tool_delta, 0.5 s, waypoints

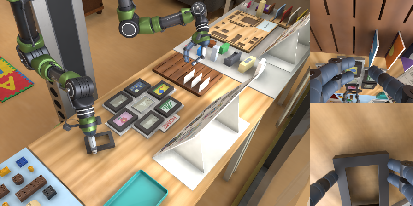R -211 815 590, 0 100 2, -34 -2 94, 69, tips 0 -42 144, 12 44 146, -12 44 146. L 199 735 1026, -37 82 -44, 76 0 -65, 19, tips 0 19 146, 12 -17 146, -12 -17 146. Base. Camera 839, 2 71 71, 100 -4 0

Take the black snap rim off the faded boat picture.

R500500505501500500505t500497500i500503500m500503500 L500500500500500500501t500500500i500500500m500500500 B500500500
